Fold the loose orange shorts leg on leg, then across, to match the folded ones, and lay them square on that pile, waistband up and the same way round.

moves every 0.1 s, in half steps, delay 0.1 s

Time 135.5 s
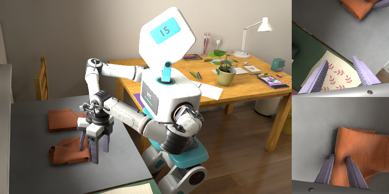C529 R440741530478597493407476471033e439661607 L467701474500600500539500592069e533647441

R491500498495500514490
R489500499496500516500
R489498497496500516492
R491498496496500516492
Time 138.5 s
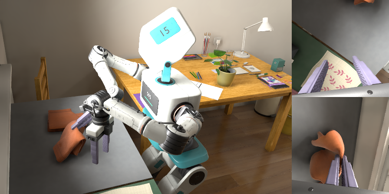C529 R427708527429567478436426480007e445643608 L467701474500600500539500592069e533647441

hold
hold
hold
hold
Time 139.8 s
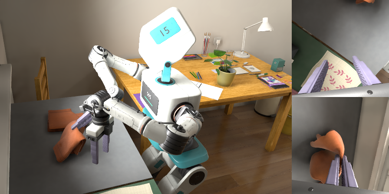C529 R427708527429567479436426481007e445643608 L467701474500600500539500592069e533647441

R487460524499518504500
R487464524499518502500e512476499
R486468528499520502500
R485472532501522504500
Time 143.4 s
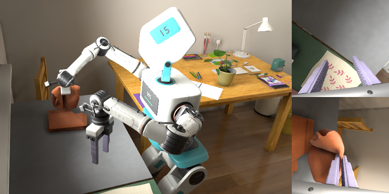C529 R397697612476559577483419556007e447636623 L467701474500600500539500592069e533647441

hold
hold
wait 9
R480498526
R459496549
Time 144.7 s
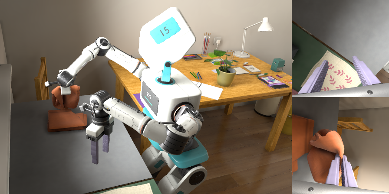C529 R396697612476559577482419556007e447636625 L467701474500600500539500592069e533647441

R449496560
R452500557
R466514539
R480530519
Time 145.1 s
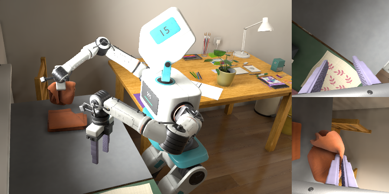C529 R387696623477559577483419557007e446638630 L467701474500600500539500592069e533647441

R488538509
R491536504
R501526489
R512518472
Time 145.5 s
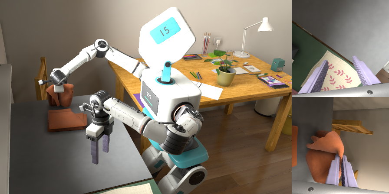C529 R383704627477559577483419556007e445642630 L467701474500600500539500592069e533647441

R518514463502500501500
R518514463
R516514463
R516512463
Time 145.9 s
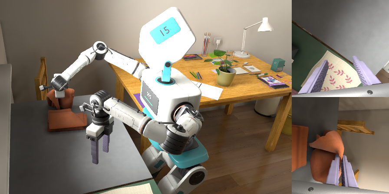C529 R386707620476558578483418555007e443643625 L467701474500600500539500592069e533647441

R522514466
R529516466
R531518466
R529518466
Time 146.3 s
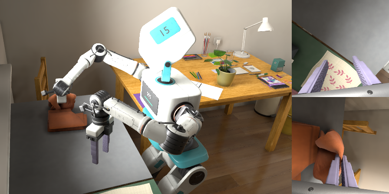C529 R391711612476558578483418555007e443645620 L467701474500600500539500592069e533647441

R529518466e501500473
R527516469e501502473
R518510481
hold
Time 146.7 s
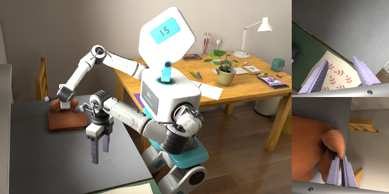C529 R397714605476558578483418555007e443645615 L467701474500600500539500592069e533647441

hold
hold
hold
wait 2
R509508485
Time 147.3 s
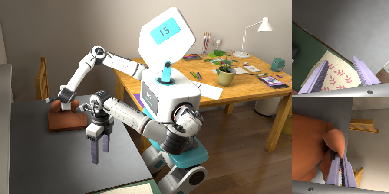C529 R398715604476558578483418555007e442646614 L467701474500600500539500592069e533647441

R517518471
R522524466
R522524466
R523522468
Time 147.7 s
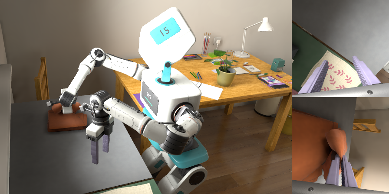C529 R401718599476558578483418555007e442648610 L467701474500600500539500592069e533647441

R520522466
R513522462
R508524457
R505524455
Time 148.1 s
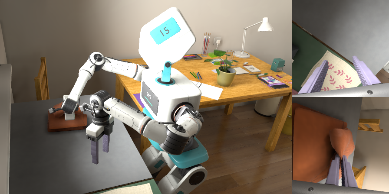C529 R405723592476558578483418555007e442652604 L467701474500600500539500592069e533647441

R506526457
R504524458
R504522460
R504514474
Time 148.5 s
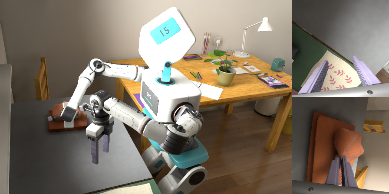C529 R406729581477558578483418555007e444659592 L467701474500600500539500592069e533647441

hold
hold
R500500500
R500500498
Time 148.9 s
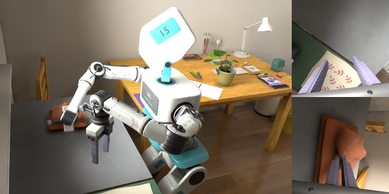C529 R407730579476558578483418555007e444659591 L467701474500600500539500592069e533647441

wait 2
R499502496
R500506492498500499500
R499506488496500499500
R499506488494500500500
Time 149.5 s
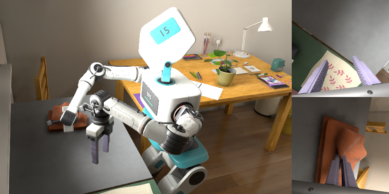C529 R407731578477558578483419556007e444660591 L467701474500600500539500592069e533647441

R500504492
hold
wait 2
R500498500498500499503
R499496502496500499512
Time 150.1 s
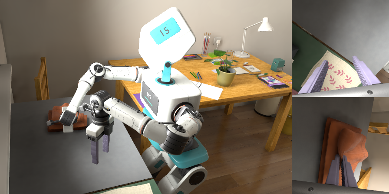C529 R407732577477560576482420558007e444660590 L467701474500600500539500592069e533647441

R499494504493500498500
R499494504493500498521
R499494504493500498500
R499498502493500498500
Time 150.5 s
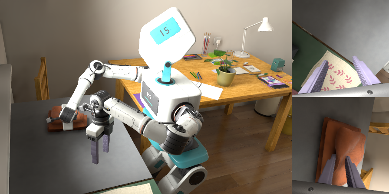C529 R406730578477563574481423561028e444658593 L467701474500600500539500592069e533647441

R499496502491500498500
R500498500491500498500
R502500491491500498500
R505500480491500496500
